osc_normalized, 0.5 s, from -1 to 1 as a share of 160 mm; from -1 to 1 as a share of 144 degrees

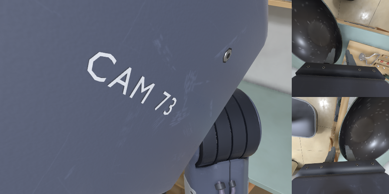R 415 46 121, 27 -5 -96, 92 31 24, 33. L 550 261 120, 16 -23 -96, -10 96 -25, 33. Base. Camera -37 -104 746, 64 38 -67, 51 -86 0

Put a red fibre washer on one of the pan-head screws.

[-0.021, -0.007, 0.095, 0.000, 0.000, 0.000, 0.41, -0.002, 0.021, 0.092, 0.000, 0.000, 0.000, 0.39, 0.000, 0.000, 0.000]
